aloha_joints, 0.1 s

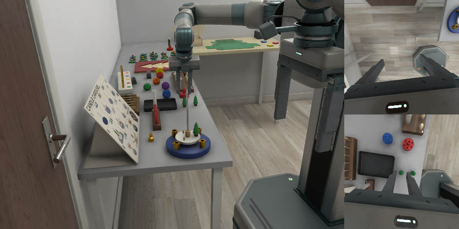R joints 89 54 -99 129 -98 95 -6, 456 -310 78, -3 -22 -97, -99 15 0, 35. L joints 106 80 -85 125 105 -106 47, 414 441 260, 0 0 -100, 0 -100 0, 128. Torso joints 581. Base. Camera 766 892 541, -18 -89 -42, -97 22 -4
[1.858, 1.398, -1.476, 2.186, 1.836, -1.847, 0.828, 1.00, 1.554, 0.945, -1.730, 2.255, -1.713, 1.666, -0.099, 0.27, 0.581, 0.000, 0.000, 0.000]

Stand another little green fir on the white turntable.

[1.858, 1.398, -1.476, 2.186, 1.836, -1.847, 0.828, 1.00, 1.535, 0.944, -1.739, 2.251, -1.738, 1.654, -0.098, 0.27, 0.581, 0.000, 0.000, 0.000]
